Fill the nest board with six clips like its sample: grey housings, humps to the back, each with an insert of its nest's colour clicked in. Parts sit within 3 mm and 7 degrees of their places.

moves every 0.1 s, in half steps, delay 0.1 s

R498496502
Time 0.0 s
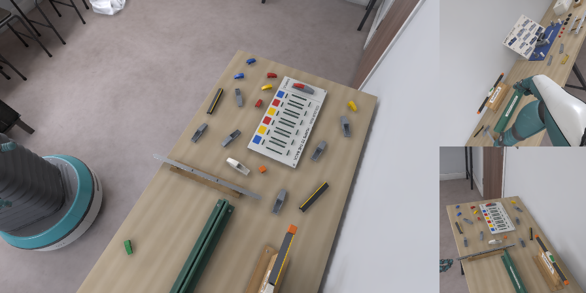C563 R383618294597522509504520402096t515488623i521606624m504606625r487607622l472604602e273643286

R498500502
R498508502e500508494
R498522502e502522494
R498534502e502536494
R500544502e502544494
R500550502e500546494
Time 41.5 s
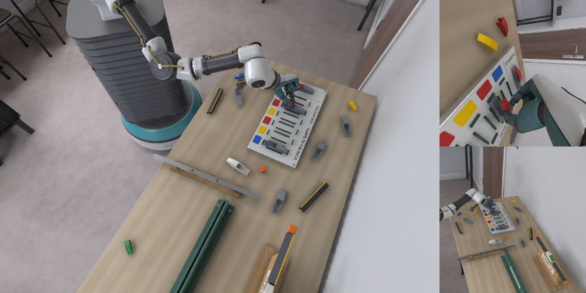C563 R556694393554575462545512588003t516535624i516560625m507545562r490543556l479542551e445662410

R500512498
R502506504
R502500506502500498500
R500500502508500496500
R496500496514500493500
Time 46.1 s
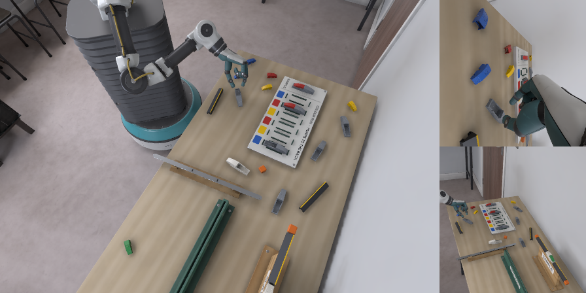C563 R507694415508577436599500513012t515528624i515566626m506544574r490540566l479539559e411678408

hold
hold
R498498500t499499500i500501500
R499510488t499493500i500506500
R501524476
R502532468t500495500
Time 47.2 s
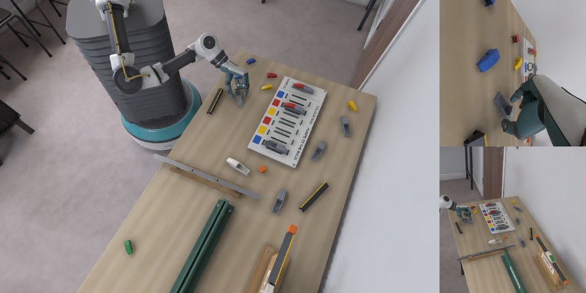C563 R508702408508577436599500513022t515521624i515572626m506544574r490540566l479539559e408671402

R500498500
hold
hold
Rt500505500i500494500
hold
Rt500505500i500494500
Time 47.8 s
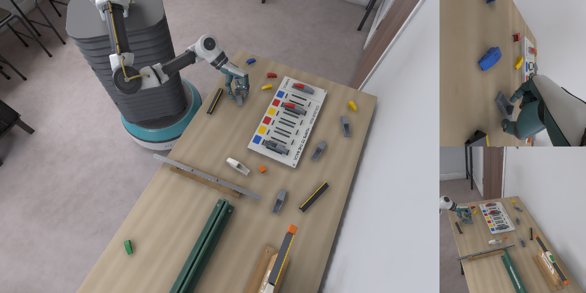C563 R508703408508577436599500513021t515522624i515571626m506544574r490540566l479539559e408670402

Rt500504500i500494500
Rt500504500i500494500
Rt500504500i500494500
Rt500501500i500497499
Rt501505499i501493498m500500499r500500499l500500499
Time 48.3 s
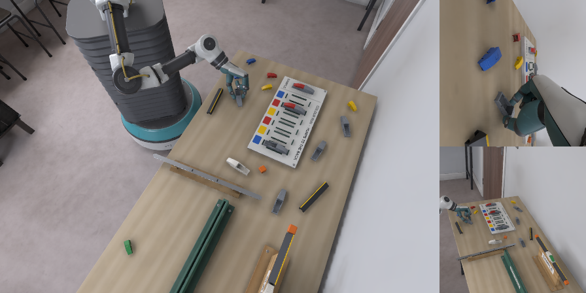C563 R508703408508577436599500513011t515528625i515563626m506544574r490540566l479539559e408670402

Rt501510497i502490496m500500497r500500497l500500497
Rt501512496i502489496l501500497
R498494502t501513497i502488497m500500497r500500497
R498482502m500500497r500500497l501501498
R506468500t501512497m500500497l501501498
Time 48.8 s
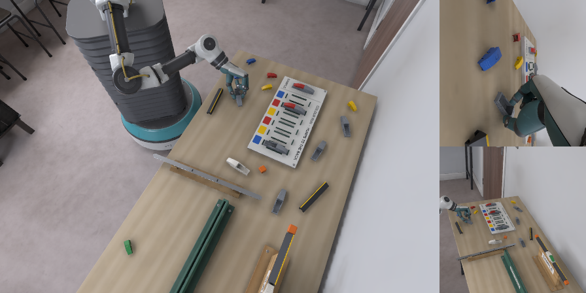C563 R508703408508577436599500513009t515529624i516561625m506544571r490540563l479539556e408670401

R537456482500496500500m500500497r500500497l500500498
R572450462502492500500m500500497l500500498
R599446445502484500500m500500497r500501497l500500498
R609448440502478500500
R611450438502470500500m500500497l500501498
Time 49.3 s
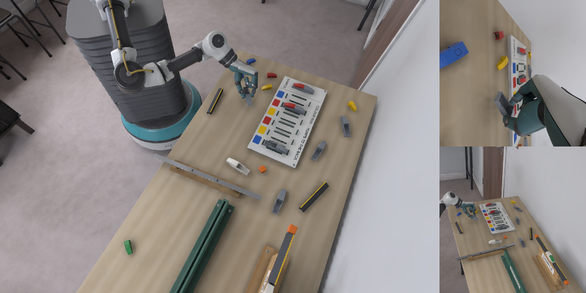C563 R522692400512577438598500520009t515529624i516561626m507544566r490541558l479540553e420660397

R609454440502464500500r499501498
R601462443502458500500
R593470445502454500500
R580480452502452502500
R568488459502450502500
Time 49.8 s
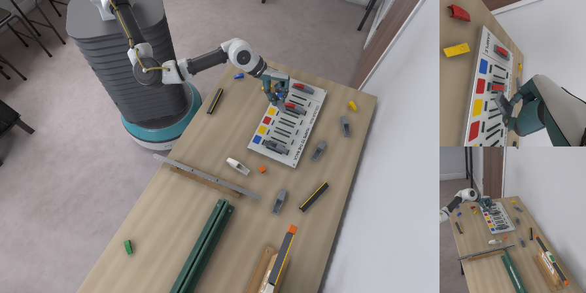C563 R545685386527579445589501546009t515529624i516561626m507544563r490542556l478541551e433661402

R556496465504448502500
R539506476504450500500
R519516487504452500500
R506526494502454500500
R488530503502462500500
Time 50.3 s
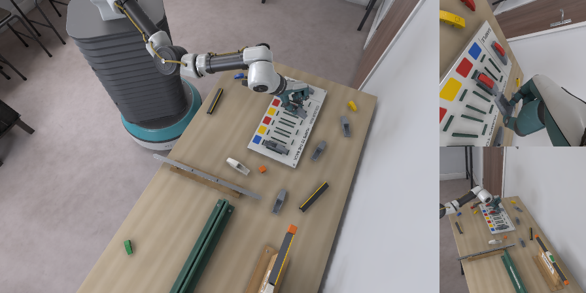C563 R558686379545581462564500577009t515529624i516561626m507544563r490542556l478541551e451655410

R471534517500470500500
R463530520500482500500
R475514511500492500500
hold
hold
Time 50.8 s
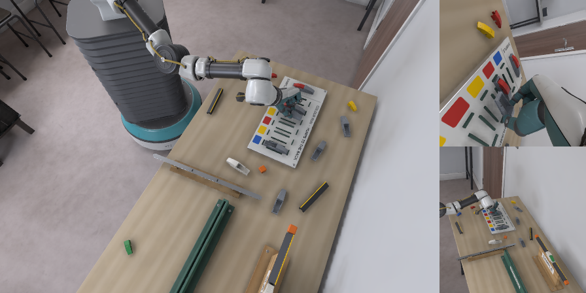C563 R554693381552581474546499589009t515529624i516561626m507544563r490542556l478541551e451654409

hold
hold
R494494500
R492492500
R492492500
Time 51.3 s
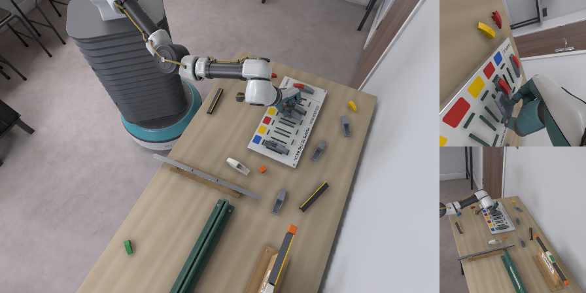C563 R555693381552582474546499589009t515529624i516561626m507544563r490542556l478541551e451653409

hold
hold
hold
R498508502
R500520502502500498500t502511497m500501499r500501500l500501500
R500524504
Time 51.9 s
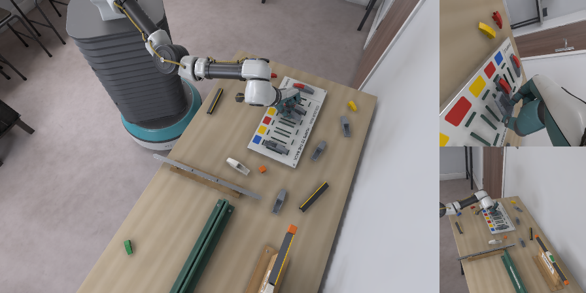C563 R554694381552582474546499589009t515529624i516561626m507544563r490542556l478541551e451653409

R498518504502500498500
R500510502500500498500
R502504498498500496500
R502502498496500492500
R496504502496500490500
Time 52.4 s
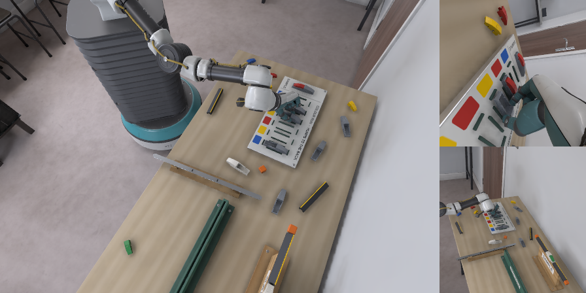C563 R556698380553581474546498589010t516529624i516561626m507545562r490543556l478542551e453654411

R494504502496500492500
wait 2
Rt501508498i501491497
Rt500503499i500497499
Rt500499500i500501500
Rt500497500i500503500
Rt500495500i500505500
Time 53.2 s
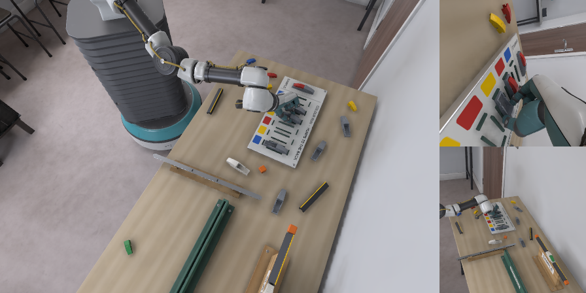C563 R556699380557578473546498589012t515528624i515563626m507545562r490543556l478542551e450656410

Rt500495500i500507499m500499505r500499502l501498502
Ri500507499m500499504r500498506l500499503
Rt500501500m500498507r500498506l501498505
R496492502t500502500i499500500m500499507r500500502l500499503
R496476502r500500502l501498503
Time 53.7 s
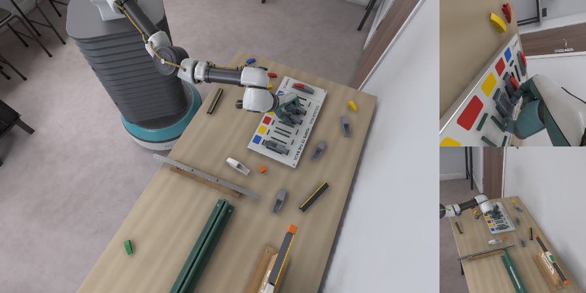C563 R556700380557578473546498589017t515524624i515570625m507543570r490541562l478540556e450656410

R494458504502504498500i500498501r500500502l501499503
R485448515514516497500m499501502
R473454529528530497500r500500502
R470464538540540496500r500500502l500500501
R472474537544544494500
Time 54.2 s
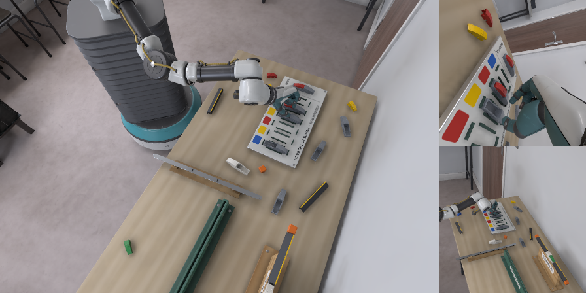C563 R552691385554580475559485579016t515525624i515568626m506544574r490540565l479539559e438655401

R478480533544544494500
R479486529542542494500
R483488523538538496500
R483490519534534496500
R485490517530530496500
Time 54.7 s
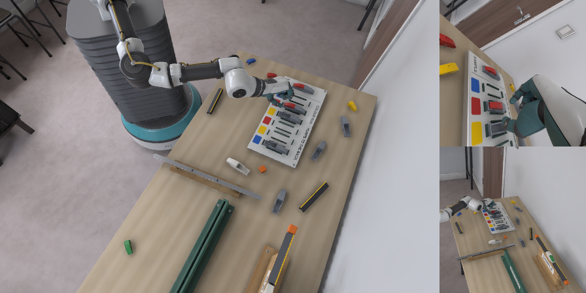C563 R548688391551585484579461547016t515525624i515568626m506544574r490541566l479539559e425648393

R485492519528530497500
R485492519528528497500
R485492519528528497500
R485492517530530496500
R485494519532532494500
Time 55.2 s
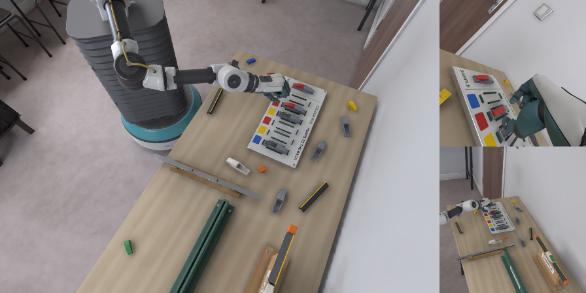C563 R546688395550586491585452521016t515525624i515568626m506544574r490541566l479539559e421649392

R485496517532532494500
R483496519534534494500
R483494519536538496500
R481496521540542496500
R479496525544544494500
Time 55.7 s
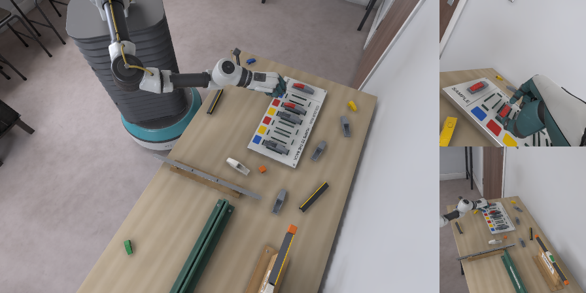C563 R543687399553585500584448482016t515525624i515568626m506544574r490541566l479539559e418650392

R477498525546546494500
R477500525546546494500
R477502525546546496500
R477504527544546496500
R477506529544546496500
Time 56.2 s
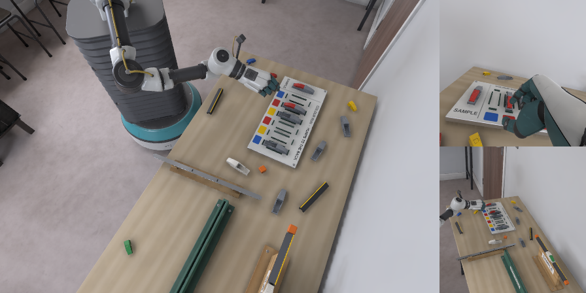C563 R538688405559580510565460436016t515525624i515568626m506544574r490541566l479539559e416658395

R476510531544546496500
R476512533544546496500
R472516537544546496500
R472520539542542496500
R472522537534534496500
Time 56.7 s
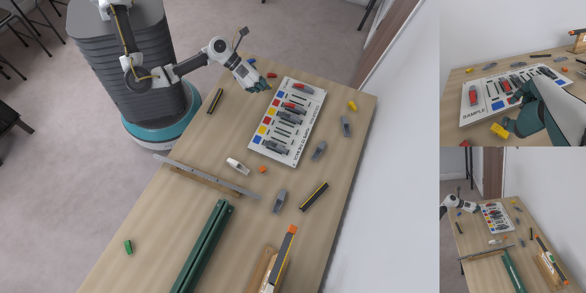C563 R533691413567573514533488407016t515525624i515568626m506544574r490541566l479539559e416676408

R478518531522524497500
R485510519512512499500
R494502506504504500500
R498496500
hold
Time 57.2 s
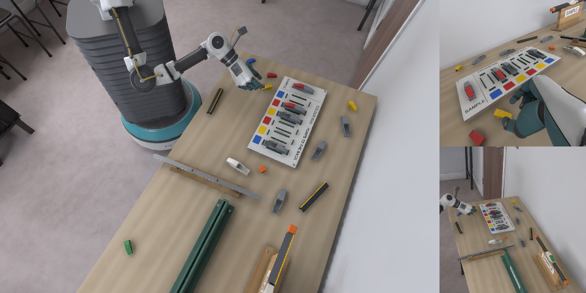C563 R530695418570570514519501402016t515525624i515568626m506544574r490541566l479539559e416685417

hold
hold
hold
R500498502
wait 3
R512510503500500498500t500498500i500502499
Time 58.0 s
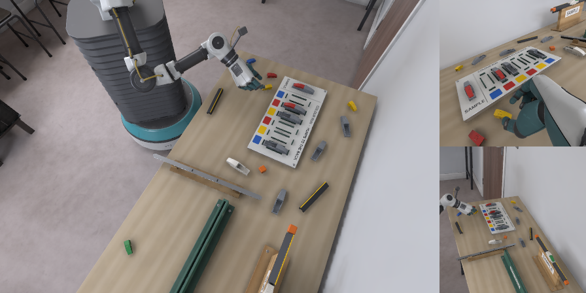C563 R530695418570570514520500402016t515525624i515568626m506544574r490541566l479539559e416685418

R524522507
R530532508500498498500
R528528509
R520520507
R514512505
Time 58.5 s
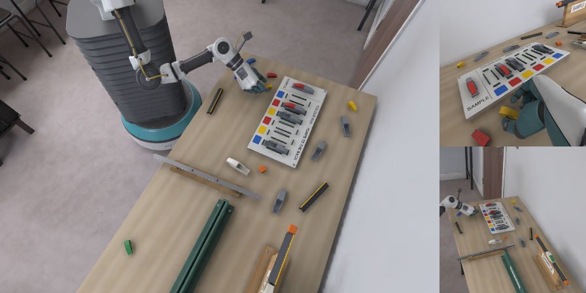C563 R536702419571569515521500402019t515523624i515570625m506544574r490541566l479539559e420690426

R506504504
R502502502
hold
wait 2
Rt500505500i500497500
hold
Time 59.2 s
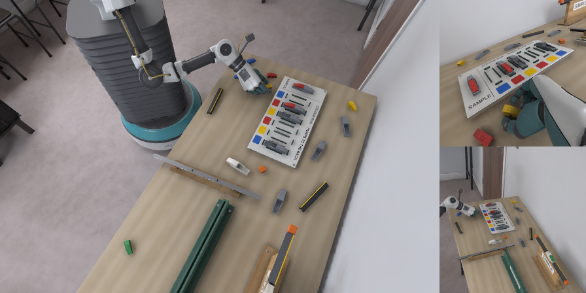C563 R537703419571569515521500402019t515523624i515570625m506544574r490541566l479539559e421691428

hold
Rt500504500i500497500
hold
Rt499503500i499497500
Rt499503500i499497500
Rt500503500i500497500
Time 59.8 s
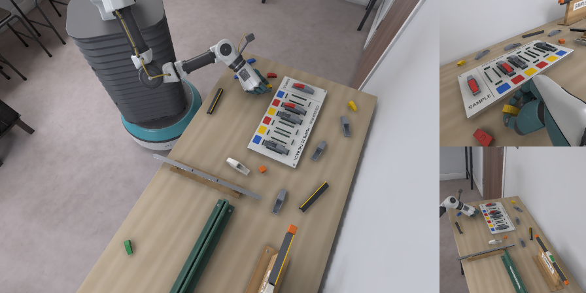C563 R537703419571569515521500402009t515531624i515565625m506544574r490541566l479539559e421691428

Rt500504500i500496500
Ri500496500
Rt500504500i500496500
Rt500501499i500498499
Rt501506498i501495498m500500498r500500499l500501499
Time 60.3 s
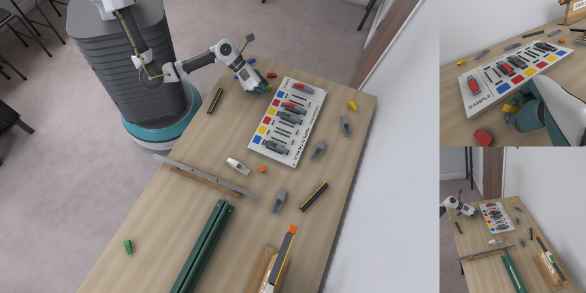C563 R537703419571569515521500402004t515534625i515562626m506544574r490541566l479539559e421691428

Rt501510497i501491497m500500497r500500497l501500497
R498494502t501511497i501491497l501500497
R498482502i502491497m500500497r500500497l501501497
R500466496500502500500i502490497m500500497r500500497l501501497
R509450474502512500500m500500497
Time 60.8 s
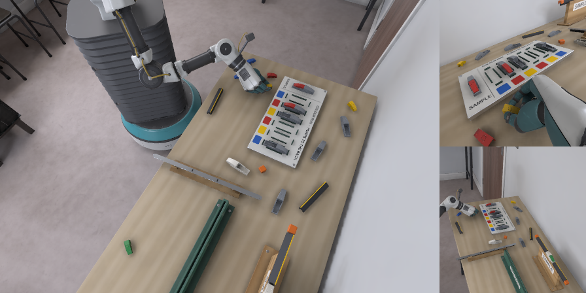C563 R537702419571569515521500402002t515535624i516561625m506544570r490541562l479540555e421691428

R519444447504524500500m500500497r500500497l500500498
R527450431506538500500
R528462424508548500500m500500497r500501497l500500498
R528476424508554498500
R528486424508554498500m500500497l500501499
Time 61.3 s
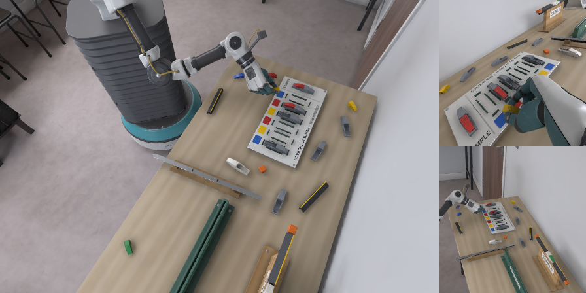C563 R543691403573568497490506401002t515535624i516561625m506544566r490541557l479540552e435685428

R530496422508554500500
R530502420508550500500m500501498r499501499
R526506429506540500500
R519508445504526498500r500501499l500501499
R508504470
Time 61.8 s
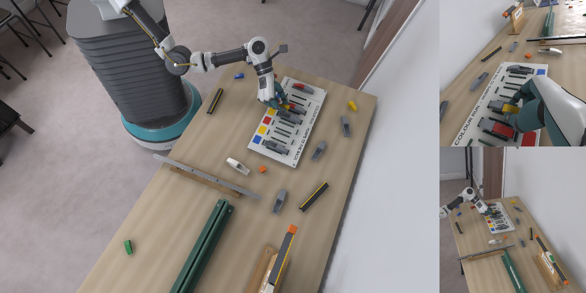C563 R550693384568569475456512411003t515535624i516561625m506545563r490542556l478541551e452677434

R501500488
hold
hold
R498504504500504498500
R498512504502506498500
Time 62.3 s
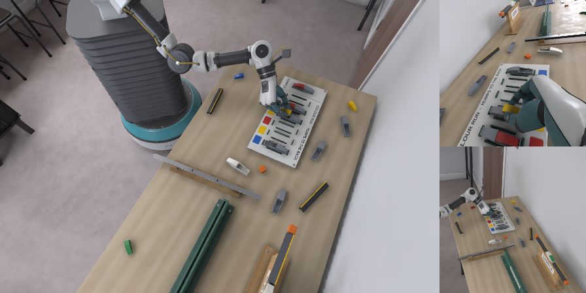C563 R551694383568568474454512412003t515535624i516561625m506545563r490542556l478542551e453677434

R500514504
R500510500
R500504498
R498502496496500500500
R498500498490500503500
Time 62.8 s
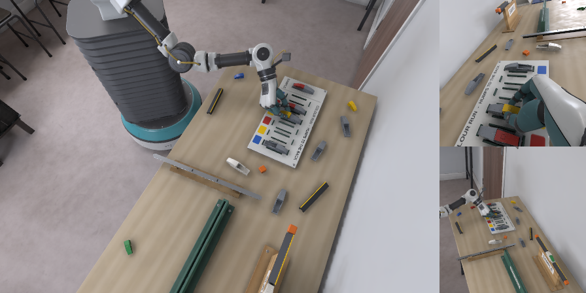C563 R551697382568568473452513413003t515535624i516561625m506545563r490542556l478542551e453677435

R498502502486500507500
R500502506486500509500t502510497i501491497r500501500
R500500508486500507500
hold
R498498504
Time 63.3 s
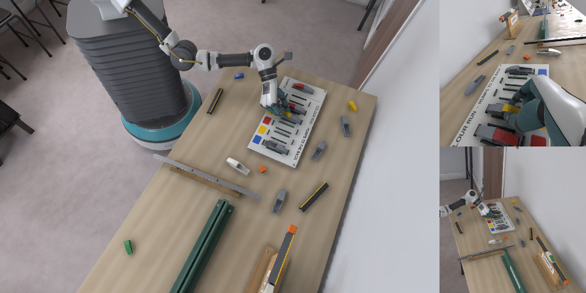C563 R551698383564568466452501412003t516535624i516561625m506545563r490543556l478542551e455677439

hold
hold
hold
Rt501505499i501495499
Rt499500500i500499500
Rt500498500i500502500
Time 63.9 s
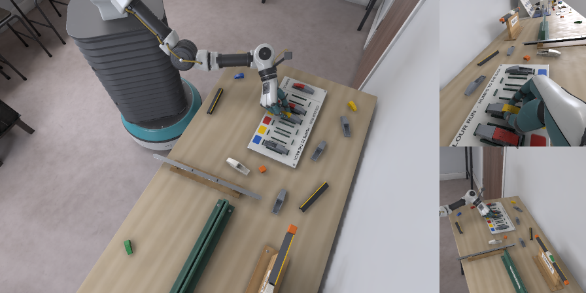C563 R551698383564568466452501412003t516535624i516561625m506545563r490543556l478542551e455677439

Rt500496500i500504500
hold
hold
Rt500497500i499500500m500499504r500499502l500499501
Rt500497500i499500500m500500506r500500504l501498505
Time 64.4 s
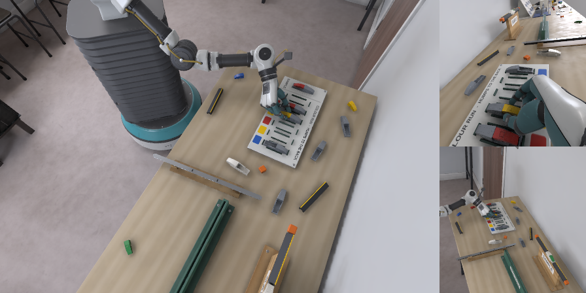C563 R551698383564568466452501412010t515531624i516565625m506545563r490543556l478542551e455677439

R498484500m500499504r500499504l500499504
R498466500m500498505r500497504l501498504
R485452513500496500500m500499505r500497504l500499504
R458454538500490500500m500500505l500499504
R433464561500484502500m500500502r500500502
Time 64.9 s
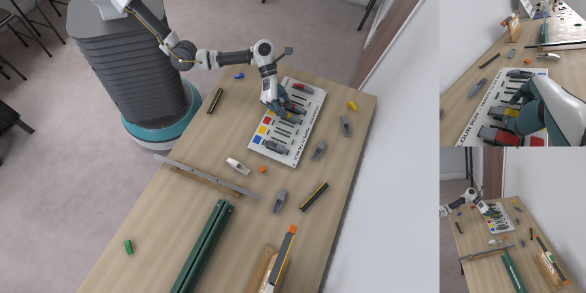C563 R550693384565568467453501412011t515528624i515565625m506543572r490540563l479539557e455677438

R420470574498476502500i500501500m500500502r500500502
R416476580498468502500
R414484582500464502500
R414492582500462502500r500501501
R414498584500462502500
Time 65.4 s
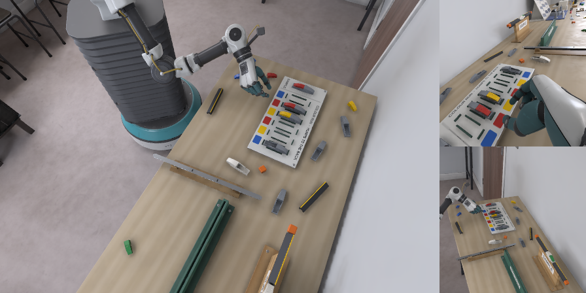C563 R532687403570569482474500403012t515528624i515566625m506543574r490540565l478539559e434687430

R414504584500462502500
R416510582500464502500
R416516582500466502500
R416524584500470502500
R426526576500476502500
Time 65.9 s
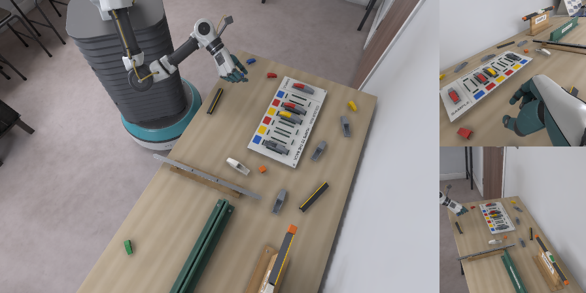C563 R510691425571570504506500400012t515528624i515567625m506543574r490540566l478539559e406692426

R441526561500484502500
R462518540
R481508521500496500500
hold
R498498502
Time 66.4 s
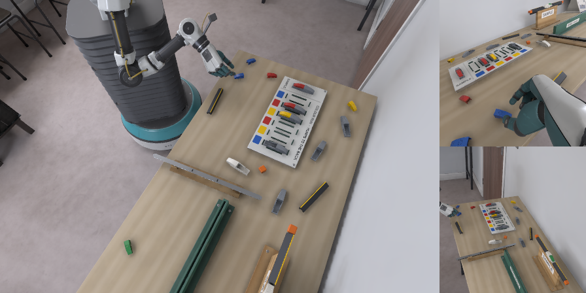C563 R502695434570571509513500401012t515528624i515567625m506543574r490540566l478539559e395697436

hold
R500498502t500495500i500504500
R512510503500498500500
R524524503
R532534504500496500500
R530532504
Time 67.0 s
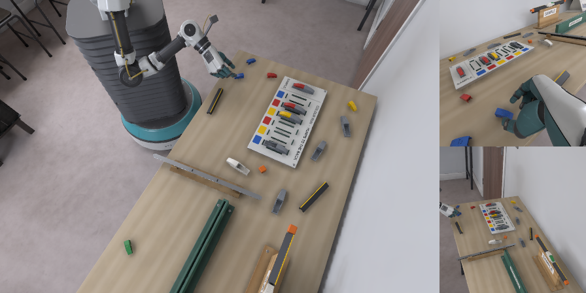C563 R504697435570571510514500401018t515524624i516570625m506543574r490540566l478539559e396697437

R524524505
R516514503
R508506504
hold
R500498502
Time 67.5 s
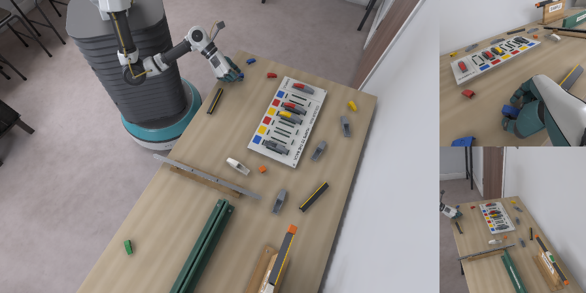C563 R509703435570571511516500401019t515523624i516570625m506543574r490540566l478539559e398699440

hold
hold
Rt500505500i500496500
hold
Rt500505500i500496500
Rt500504500i500495500
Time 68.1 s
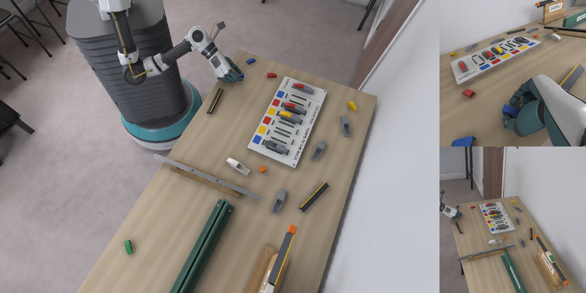C563 R510703435570571511516500401013t515527624i516567625m506543574r490540566l478539559e399699440

Rt500504500
Rt500504500i500495500
Rt500504500i500495500
Rt499504500i500495500
Rt499500500i500498500
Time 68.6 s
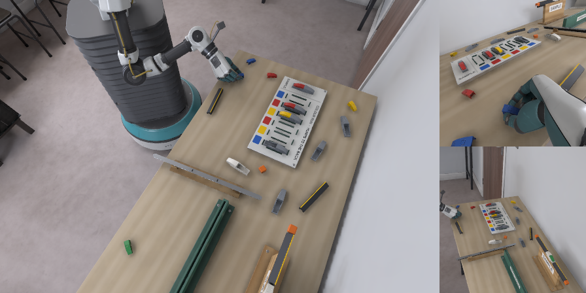C563 R510703435570571511516500401004t515533625i516561626m506543574r490540566l478539559e399699440

Rt500504498i500495498m500500499r500500499
Rt501509497i501491497m500500497r500500497l501501498
Rt502512496i502490496l501501497
R498490502t501511497m500500497r500500497
R498476502t501511497i502490497m500500497r500500497l501500498
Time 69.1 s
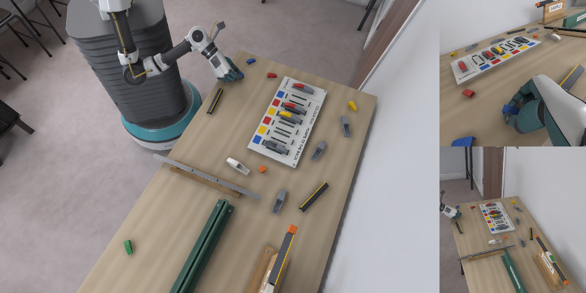C563 R510703435570571511516500401003t515534624i516559625m506543572r491540563l479540557e399699440

R505464486502502500500m500500497l500500498
R516458451502508500500m500500497r499500497l500500498
R526460417502514500500
R531464394504520500500m500500497r500501497l500501498
R534470388504526500500
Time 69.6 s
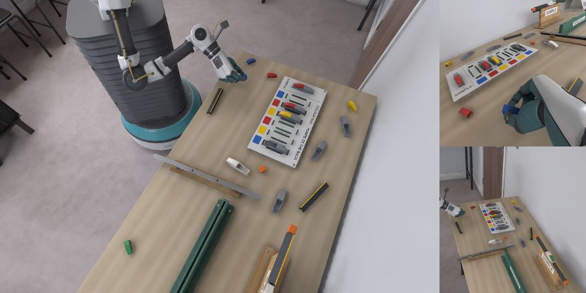C563 R513696424570570508510501400002t515534624i516559625m506544567r490540559l479540554e404692426

R534474388504530500500m500500497r500501498l500501498
R534480388504532500500
R536484388506532498500
R536488386506532498500m500501498r500501499l500501499
R536492386506532498500
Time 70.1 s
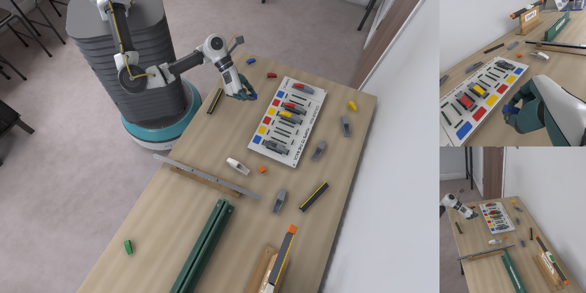C563 R521692396571570494486506401002t515534624i516559625m507544564r490541557l478541552e414670402

R534494386506532500500
R536498386506530500500
R534502388504528500500
R534506386502524500500
R531506398502520500500
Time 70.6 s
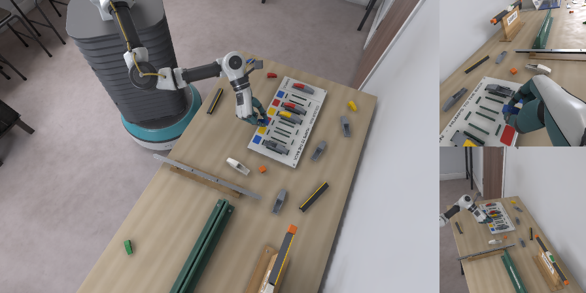C563 R530692368568570480462511408003t515534624i516559625m507545563r490542556l478542551e425667403

R526506419502512500500
R517504447500506500500
R507502476
hold
Rt502510497r499501499
